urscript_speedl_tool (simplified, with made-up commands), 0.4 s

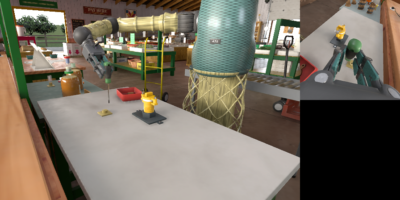R -195 150 834, 55 64 -53, -69 0 -72, 30. Camera 331, 0 32 95, 100 -2 0

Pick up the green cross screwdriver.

speedl(in_tool([0.005, 0.026, 0.011, 0.00, 0.00, 0.00]), a=5)
rq_move(208)
